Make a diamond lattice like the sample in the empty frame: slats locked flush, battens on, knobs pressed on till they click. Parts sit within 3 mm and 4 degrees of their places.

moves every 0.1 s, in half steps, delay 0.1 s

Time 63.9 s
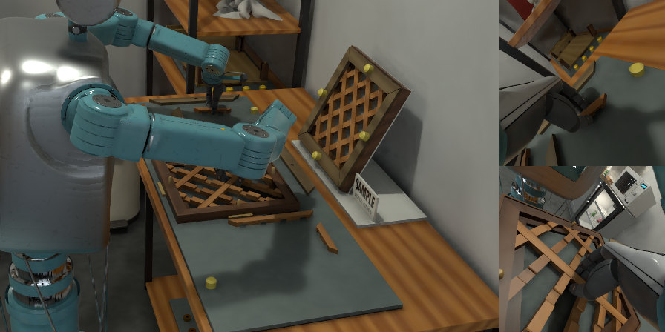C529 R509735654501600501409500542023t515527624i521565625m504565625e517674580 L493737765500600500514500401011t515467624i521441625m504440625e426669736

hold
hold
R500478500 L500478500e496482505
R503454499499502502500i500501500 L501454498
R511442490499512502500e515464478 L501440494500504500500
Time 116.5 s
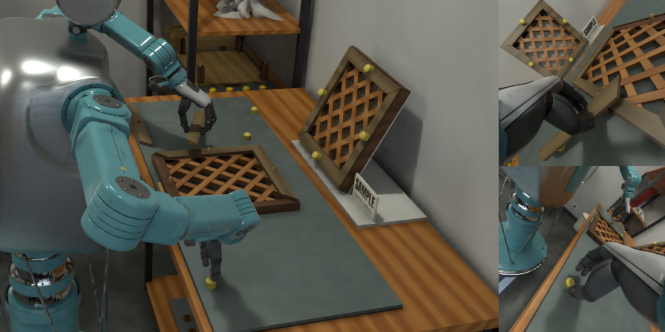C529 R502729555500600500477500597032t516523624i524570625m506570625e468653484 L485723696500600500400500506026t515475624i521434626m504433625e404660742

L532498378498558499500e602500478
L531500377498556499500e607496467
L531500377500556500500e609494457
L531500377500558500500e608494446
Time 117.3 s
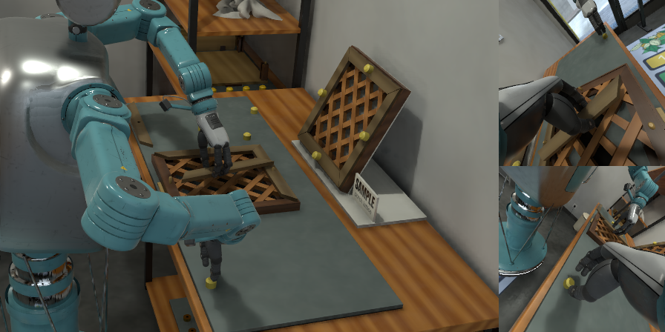C529 R502729555500600500477500597032t516523624i524570625m506570625e468653484 L498723643500600500439499579026t515475624i521434626m504433625e449659724

L521498415498540499500i499512497
L514500438500530500500
L508504466500518500500t501488497m500503499
L505508485499508497500
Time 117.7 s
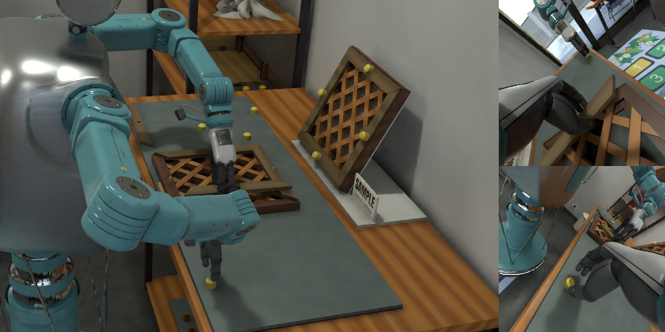C529 R502729555500600500476500597032t516523624i524570625m506570625e468653484 L503723624499600500465500594026t515474624i521433626m504434625e462660709

L502508496
L500506500
hold
hold
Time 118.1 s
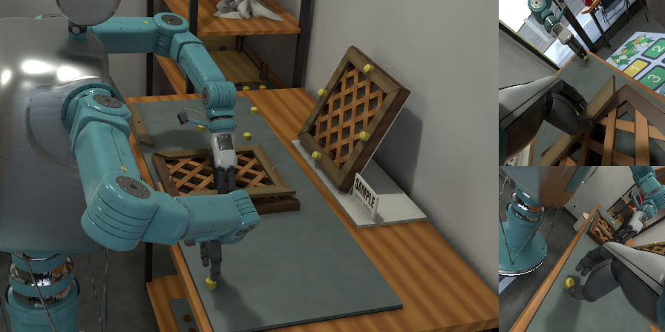C529 R502729555500600500477500597032t516523624i524570625m506570625e468653484 L503724622501600500469500595026t515475624i521433626m504435625e463662707

hold
L495510497504512491500e504494497
L491518496508522484500
L493516497504518487500
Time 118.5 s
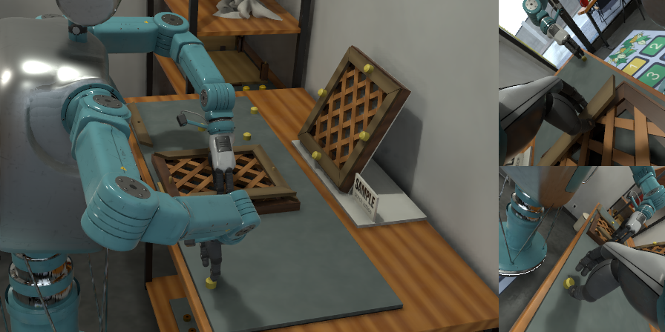C529 R502729555500600500477500597032t516523624i524570625m506570625e468653484 L503727622507600502476499597026t515475624i521433626m504435625e464661707

L496510498
L498508499
L500508500
hold
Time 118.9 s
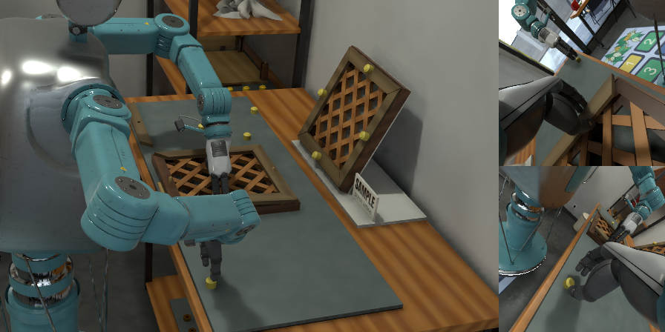C529 R502729555500600500477500597032t516523624i524570625m506570625e468653484 L502728622509600503480499598026t515475624i521433626m504435624e464662707

hold
hold
L497506501504502491500
L496514500506504483500
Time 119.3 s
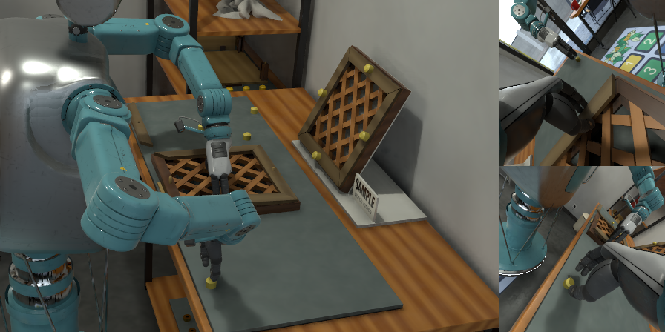C529 R502729555500600500477500597032t516523624i524570625m506570625e468653484 L502729622510599503480499598026t515475624i521433626m504435624e464663707

L496516500504502487500
L500512500
L500508500500496500500
L501504498500494500500
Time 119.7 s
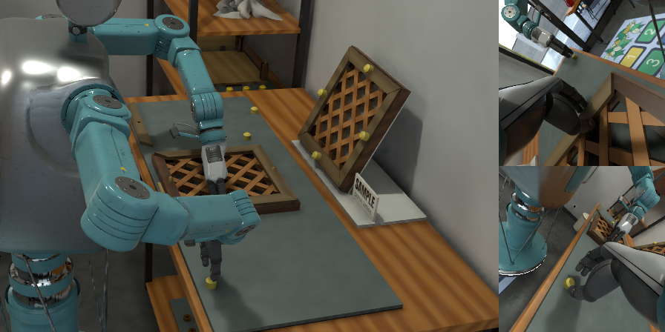C529 R502729555500600500477500597032t516523624i524570625m506570625e468653484 L502731622518598505480498598025t515475624i521433626m504436624e464663707

L501504498500494500500
L502504496502494501500
L503502499501498503500
L502502501t501489498i500507498m500501500
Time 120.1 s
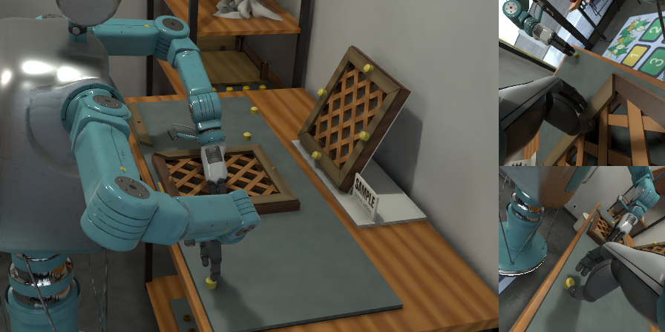C529 R502729555500600500477500597032t516523624i524570625m506570625e468653484 L502732621517598506476498597026t515476624i521434626m504436624e464664706

L501502503499502502500t500496499i500502499m500501500
Lt500501500i500499500m500499500
Li500499500m500498500
Lt500502500i500499500m500497500
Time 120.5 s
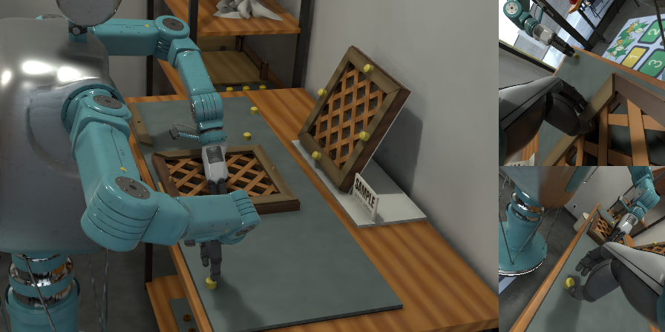C529 R502729555500600500477500597032t516523624i524570625m506570625e468653484 L502732622516599505477499597028t515477625i521433626m504435624e464664707

Lt500502500i500498500m500497500
Lt500505500i500493500m500494500
Li500491500m500493501
Lt500502500
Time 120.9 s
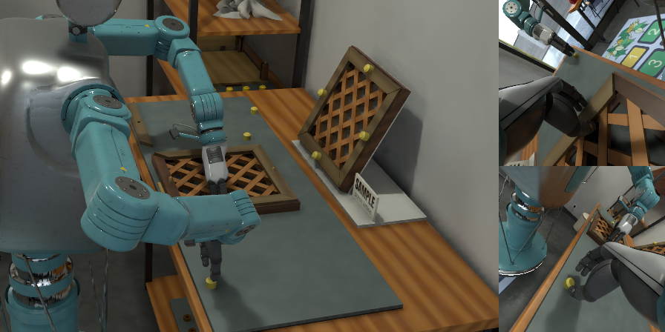C529 R502729555500600500477500597032t516523624i524570625m506570625e468653484 L502732622516599505477499597037t515481625i521428626m504430624e464664707

Lt500499500i500498500
Li500501500
Lm500499500
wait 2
L502478501499500506500
L501456507497500512500t500501500
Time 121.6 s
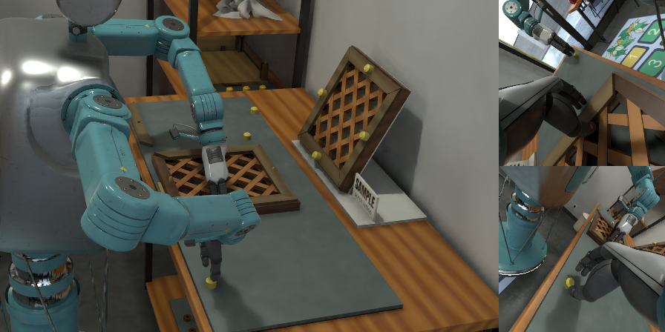C529 R502729555500600500477500597032t516523624i524570625m506570625e468653484 L502732622516599505477499597040t515481625i521425626m504426625e464664706

L494456539496500513500e480472532
L486470575495500515500e459484558
L479484603495500515500e443498572
L472496618495498515500e429508579
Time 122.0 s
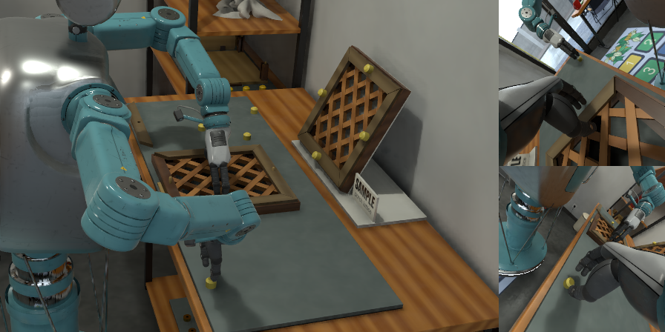C529 R502729555500600500477500597032t516523624i524570625m506570625e468653484 L501724630507600502477499597041t515481625i521425626m504425625e459659713

L468500622497492510500e415506579
L463500622498480504500e401498577
L458502620500462500500e387488572
L452502617502446501500e376484564
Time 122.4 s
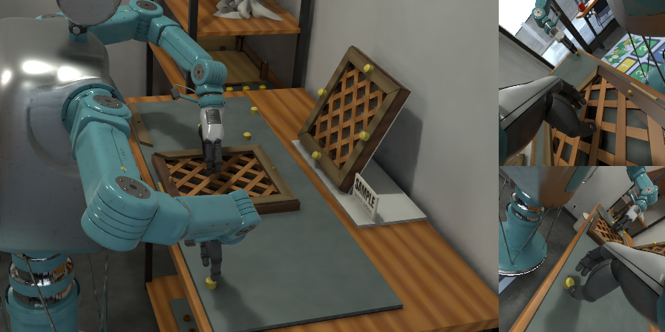C529 R502729555500600500477500597032t516523624i524570625m506570625e468653484 L494723655500600500471501596041t515481625i521425626m504425625e441660730

L449500615501438503500e365486555
L445500613499436502500e361492539
L440500611500438500500e357494524
L436500609502438501500
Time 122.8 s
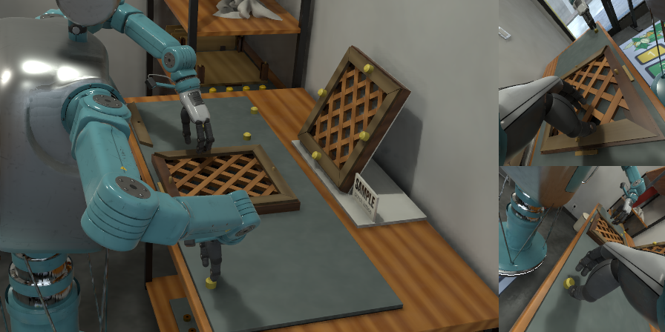C529 R502729555500600500477500597032t516523624i524570625m506570625e468653484 L483723680500600500433501574041t515481625i521425626m504425625e413657741

L433500607502438501500
L427502605501438503500
L424500601500440500500
L422500598500440500500
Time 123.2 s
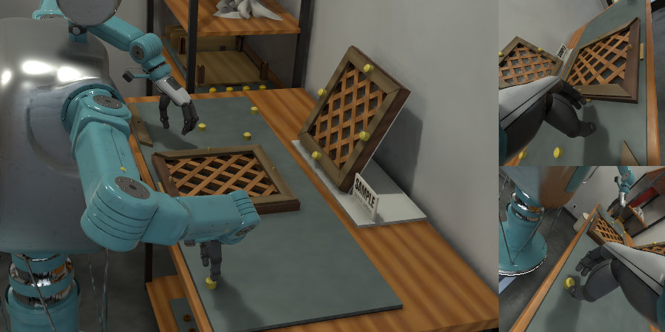C529 R502729555500600500477500597032t516523624i524570625m506570625e468653484 L468723703500600500407500537041t515481625i521425626m504425625e382657741

L418500596502440501500
L416502595501440503500e399498442
L418508587499444502500e413504440
L423514576500450500500
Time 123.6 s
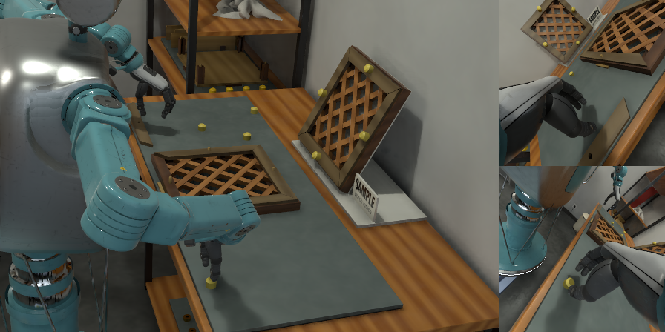C529 R502729555500600500477500597032t516523624i524570625m506570625e468653484 L451723723500600500400500493041t515481625i521425626m504425625e357656729

L451526547502470501500
L482532518502488501500
L500526504
L502514501
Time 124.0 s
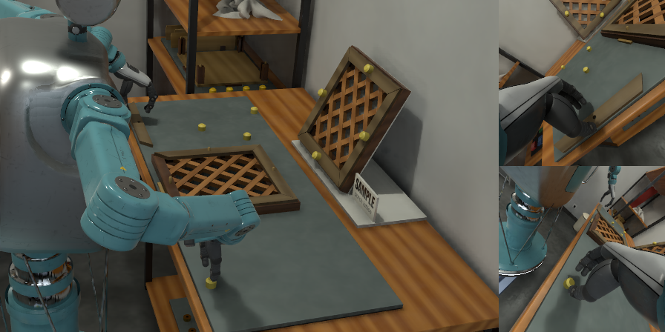C529 R502729555500600500477500597032t516523624i524570625m506570625e468653484 L440729734500600500405500469041t515481625i521425626m504425625e348657723

L500506500
hold
hold
hold
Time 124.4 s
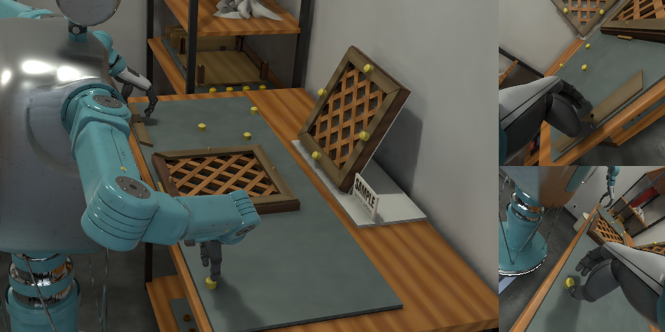C529 R502729555500600500477500597032t516523624i524570625m506570625e468653484 L440730734500600500405500469041t515481625i521425626m504425625e349657723

L501514498
L501528498
L500532500
L498528499t500497500i500504500m500503500
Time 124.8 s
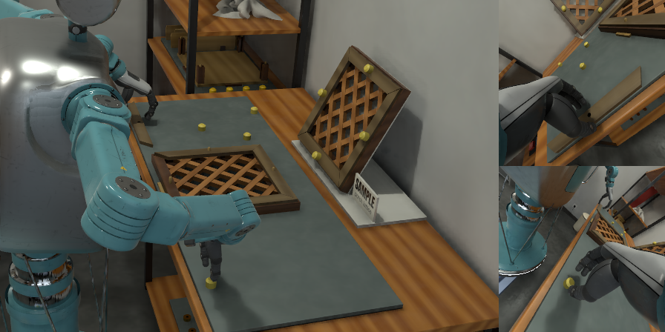C529 R502729555500600500477500597032t516523624i524570625m506570625e468653484 L440734734500600500405500469041t515481625i521425626m504425625e350658724

L498518499t500494500i500506500m500505500
L500510500i500506500
Lt500495500i500506500m500505500
Lt500495500i500506500m500505500
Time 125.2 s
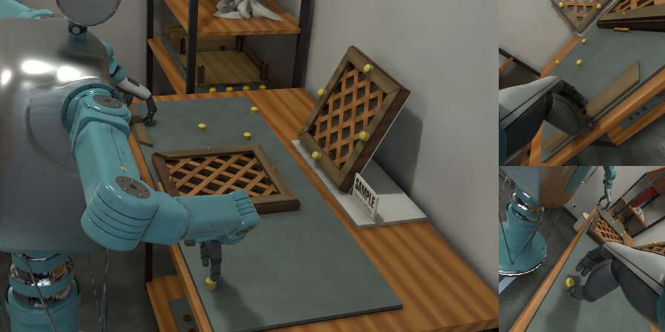C529 R502729555500600500477500597032t516523624i524570625m506570625e468653484 L440737734500600500405500469031t515476625i521431626m504430625e351658725

Lt501500500i500507500m500505500
Lt501496499i500504499m500500499
Lt501490498i500506498m500501499
Lt501484496i500507497m500502499
Li500509497
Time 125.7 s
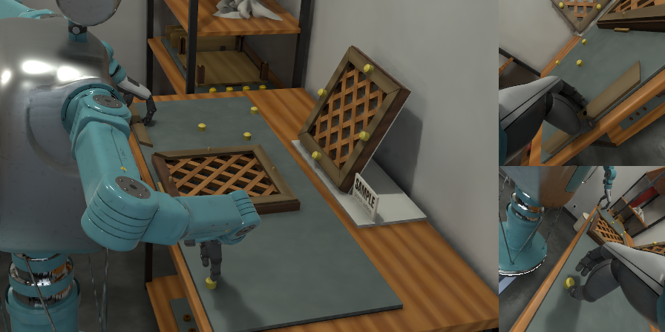C529 R502729555500600500477500597032t516523624i524570625m506570625e468653484 L440737734500600500405500469028t515476625i521433626m504432625e351658725

Li500510498m500505499
L500496500
L500478500
L501456498i499510497e484492488
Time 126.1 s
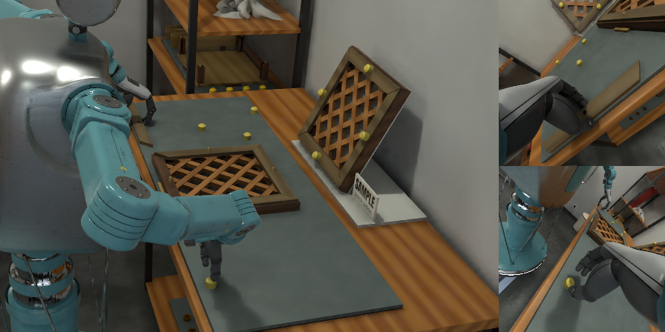C529 R502729555500600500477500597032t516523624i524570625m506570625e468653484 L440736734500600500405500469026t515474624i521433626m504432625e350658724

L504442495500504500500e488494488
L511442492500512500500e490490493
L526458475500536500500e514488511
L543476456499558502500e538494532
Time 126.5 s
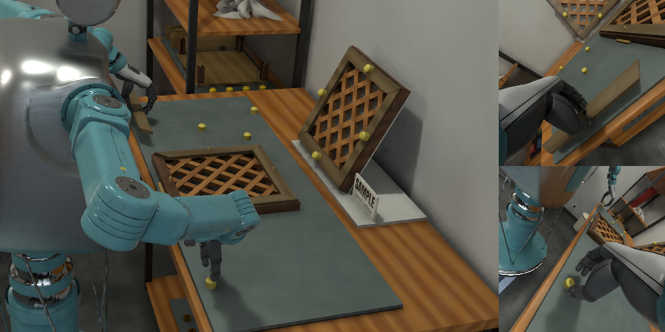C529 R502729555500600500477500597032t516523624i524570625m506570625e468653484 L441726733500600500404500473026t515475624i521433626m504433625e348656723

L551490445500568500500
L549498444500570500500
L548500443500570500500
L546500442500570500500
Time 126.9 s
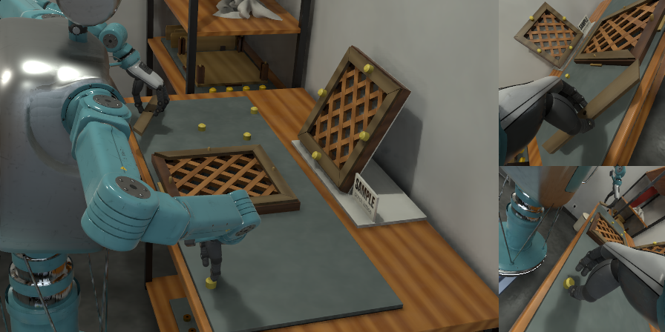C529 R502729555500600500477500597032t516523624i524570625m506570625e468653484 L451723722500600500402500519026t515475624i521433626m504433625e358655730

L542500440500570500500
L536500440500570500500
L534500439500570500500
L532500438500570500500
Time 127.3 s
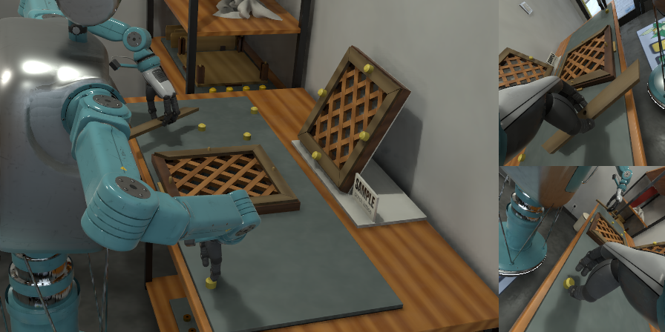C529 R502729555500600500477500597032t516523624i524570625m506570625e468653484 L461723708500600500428500570026t515475624i521433626m504433625e380657740

L531500435498568499500
L529500436498568499500e604500510
L525500434500570500500
L523498433500570500500
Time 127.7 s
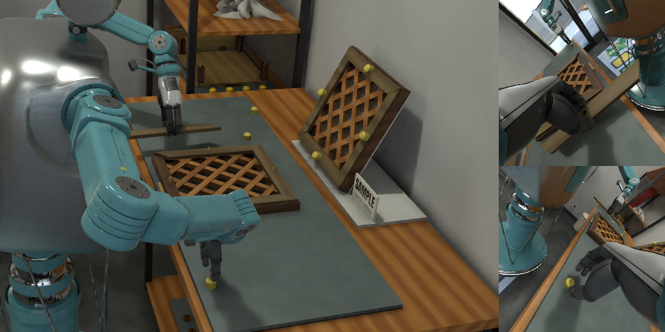C529 R502729555500600500476500597032t516523624i524570625m506570625e468653484 L466723696500600500466500594026t515475624i521433626m504433625e396658742

L518500431500568500500
L516500430500568500500
L516500430500570500500
L514500429500570500500t500486497e609504459
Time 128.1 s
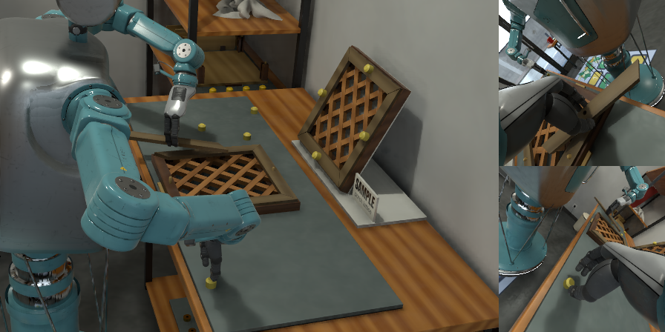C529 R502729555500600500476500597032t516523624i524570625m506570625e468653484 L470723682500600500517500599026t515475624i521433626m504433625e419660740

L509500427500568500500e604500450
L505500425500568500500e599502441
L503500424500568500500e594506434
L503500426500568500500e588506427
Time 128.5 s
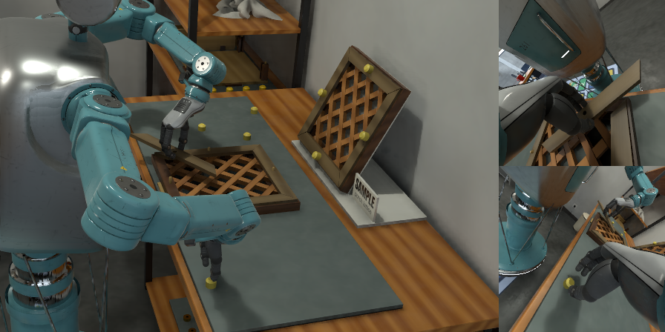C529 R502729555500600500477500597032t516523624i524570625m506570625e468653484 L473723666500600500564500577026t514475624i521434626m504433625e441660730

L499498433500560500500e575504427
L497500441501550498500e561500434
L499504457499536497500
L500510473498524499500
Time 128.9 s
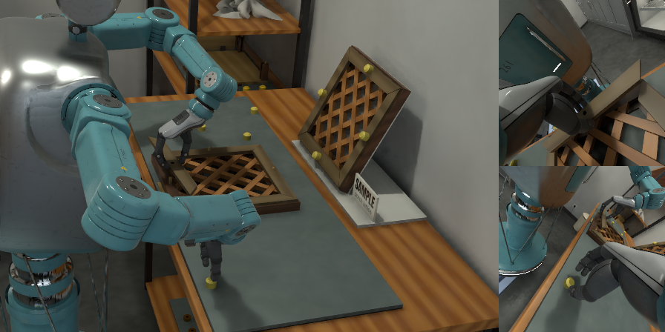C529 R502729555500600500476500597032t516523624i524570625m506570625e468653484 L473723650500600500592500539026t514475624i521434626m504433625e460662712

L499514488500512500500
L499514497
L500510500
L500506500
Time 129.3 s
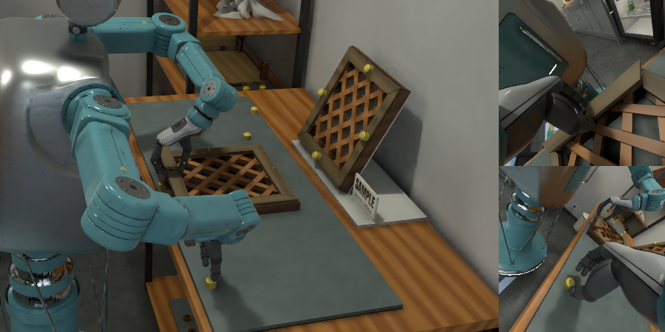C529 R502729555500600500477500597032t516523624i524570625m506570625e468653484 L473726648500600500595500531026t514475624i521434626m504433625e461663710

hold
hold
hold
R500514500 L500504500498498499500
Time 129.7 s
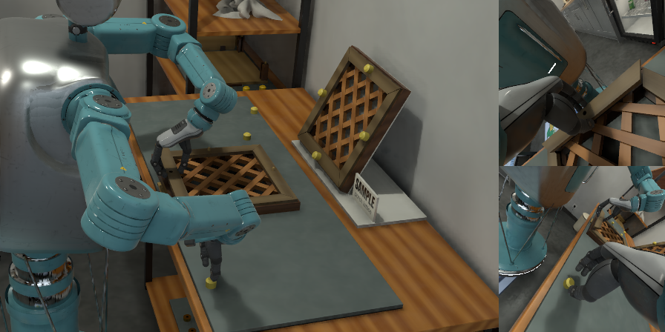C529 R502729555500600500477500597032t516523624i524570625m506570625e468653484 L473727648500600500595500531026t514475624i521434626m504433625e461663710

R500530500 L500506500494498499500
R500532500 L500508500
R500526500t500502500i500498500m500498500 L500508500
R500518500t500505500i500496500m500496500 L500508500
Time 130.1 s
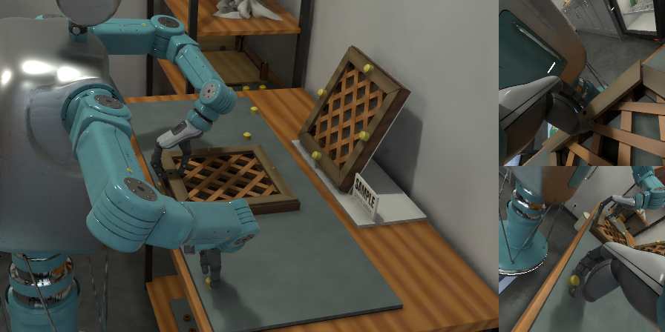C529 R502735555499600500477500597032t516523624i524570625m506570625e470654484 L473728648501600497595500532026t514475624i521434626m504433625e460665711

R500510500 L500506500
R500504500t499504500i500496500m500496500 L500504500
Rt499504500i500496500m500496500
Rt500504500i500496500m500496500
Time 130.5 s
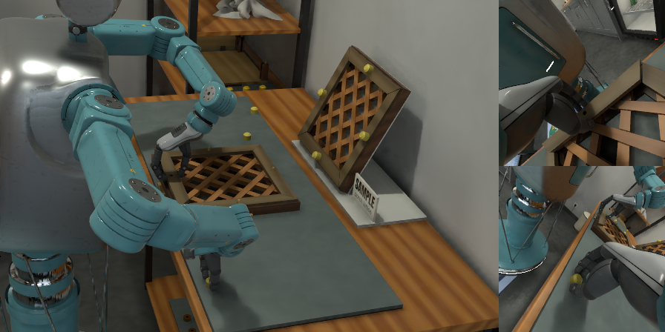C529 R502736555500600500477500597022t515529624i524565625m506565625e471654485 L473729648501600497595500532026t514475624i521434626m504433625e460666711

Rt500504500i500496500m500496500
Rt500499500i500496500m500496500
Rt500502500i499500500m500499500
Rt501508498i499498499m500499499
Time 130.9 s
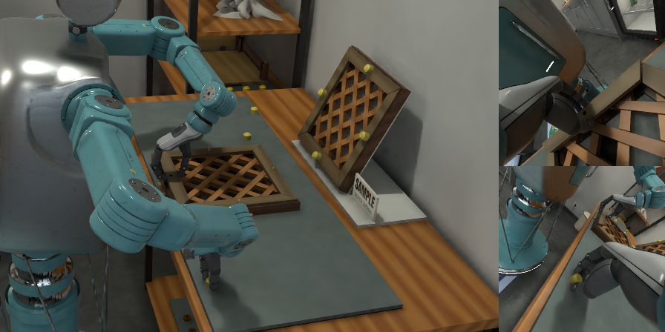C529 R502736555500600500477500597017t515529625i524562625m506561625e471654485 L473729648501600497595500532026t514475624i521434626m504433625e460666711

Rt501514496i499497498m500497498
Rt501514496i499495498m500495498
Ri499493498 L500504500
Rt501511497m499494498 L497508501500498500500
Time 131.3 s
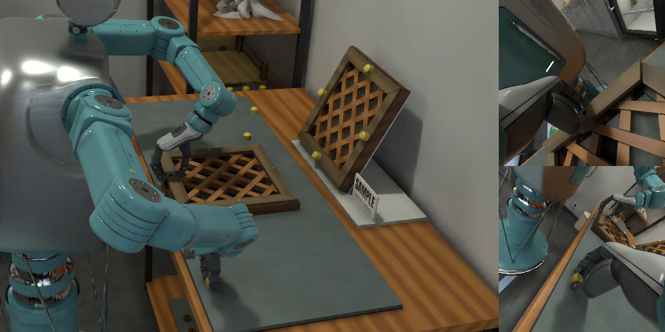C529 R502736555500600500477500597015t515533624i523563625m507562625e471654485 L473729648501600497595500532026t514475624i521434626m504433625e460666711

L497510501
L500508500
L501506498502498501500
L501502498502496501500t502486497m501505498
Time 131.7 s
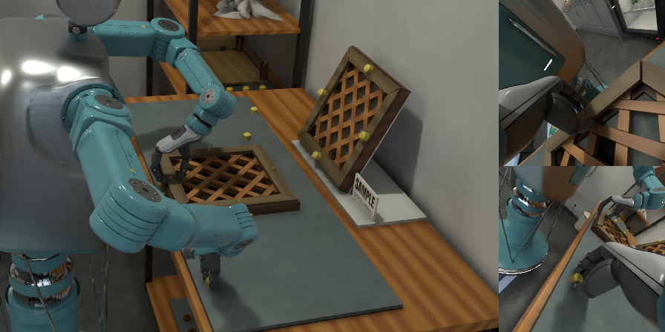C529 R502736555500600500477500597014t515533624i524562625m506562625e471654485 L473731648501600497594500533026t514475624i521434626m504433625e460667711

L500502500
L500504500
L500502500501502498500
L502500501501504498500
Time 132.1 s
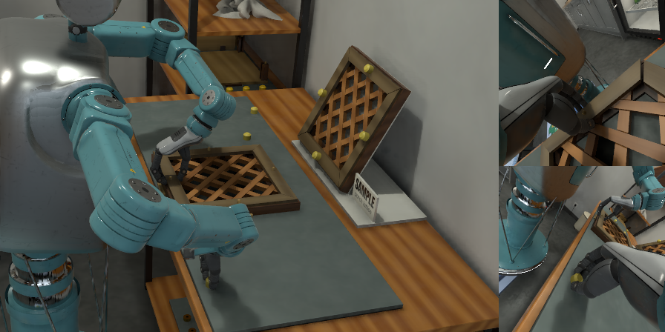C529 R502736555500600500477500597014t515533624i524562625m506562625e471654485 L472732648500600498594500535026t515475625i521434625m505433625e460667711

L502500501500506500500
L500500500500506500500
hold
L500500500498498499500t501489498i500507499m500503499
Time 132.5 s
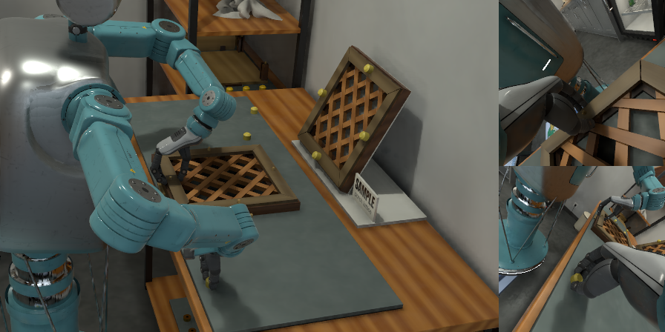C529 R502737555500600500477500597014t515533624i524562625m506562625e471654485 L473732648501600498595500531026t515475625i521434625m505433625e461667710

Lt500496500i500502500m500501500
Lt500501500i500499500m500499500
Lt500501500m500499500
Rt500511497 Lt500501500i500498500m500498500
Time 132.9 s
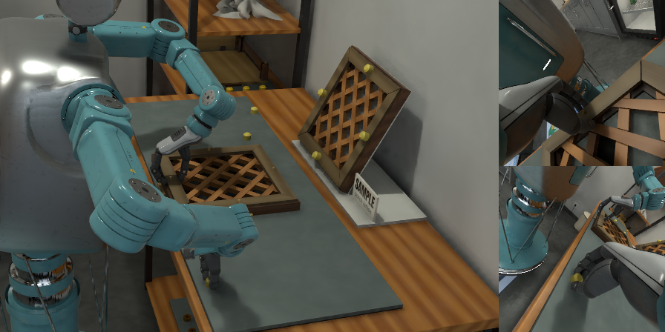C529 R502736555500600500477500597014t515533624i524562625m506562625e471654485 L473732648501600498595500532029t515477625i521433626m505432625e460667711

Lt500502500i500497500m500497500
Lt500505499i500493499m500493500
Lm500492500
Lt500502500i500496500m500496500
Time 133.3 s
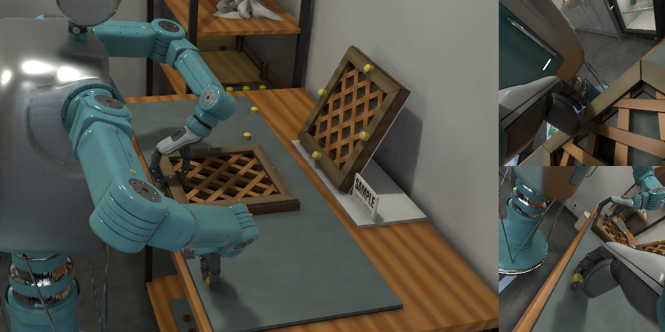C529 R502736555500600500477500597014t515532624i523562625m506562625e471654485 L473732648501600498595500532037t515480625i521428625m504427625e460667711

hold
Lm500501500
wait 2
L500474500
L499450502e502468505
